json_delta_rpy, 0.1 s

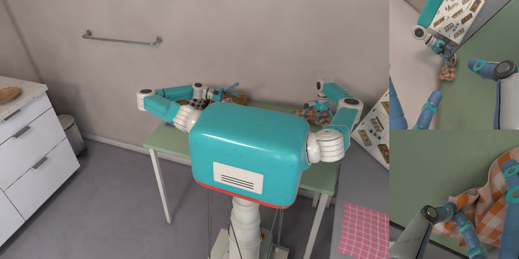R 613 -219 57, 0 -1 -100, 99 -14 0, 0, tips 0 -5 124, 75 0 122, 0 7 122, -75 0 122. L 422 190 222, 16 -97 -17, -99 -15 -5, 50, tips 0 32 123, 96 0 108, 0 -32 123, -96 0 108. Base. Camera -833 -241 1095, 68 38 -62, 42 -90 -9

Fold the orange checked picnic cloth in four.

{"right": {"position": {"x": -2.9, "y": 1.1, "z": 11.7}, "rotation": {"roll": 0.1, "pitch": -0.3, "yaw": 0.0}}}
